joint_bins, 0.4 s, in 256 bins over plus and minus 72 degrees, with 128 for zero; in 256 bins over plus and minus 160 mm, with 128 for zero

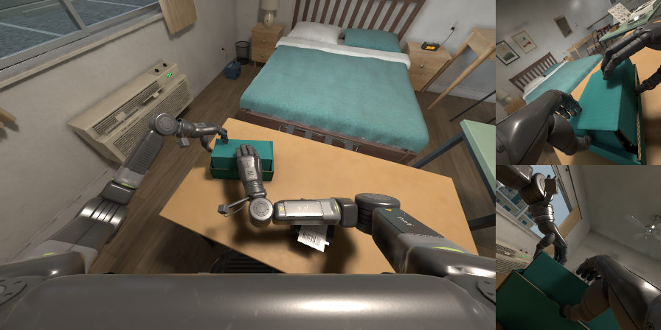R joints 42 24 -91 113 -49 -78 91, 436 26 919, 77 17 -61, 60 13 79, 64, tips 16 6 124, 21 85 125, 4 85 125, -12 86 122, -27 88 109. L joints 36 29 -28 89 73 -65 -29, 523 119 903, 4 -29 -96, -57 78 -26, 49, tips 16 -13 124, 21 -78 125, 4 -77 125, -13 -78 121, -27 -80 109. Torso joints 329. Base. Head 0 54. Camera 72 1 1410, 57 0 -82, 0 -100 0

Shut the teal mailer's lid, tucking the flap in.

135 123 145 136 191 112 104 165 127 127 128 128 128 128 128 128 128 128 128 128 128 128 128 136 126 121 124 121 119 136 73 128 109 125 127 134 127 128 132 127 128 128 128 128 128 128 129 128 128 128 128 128
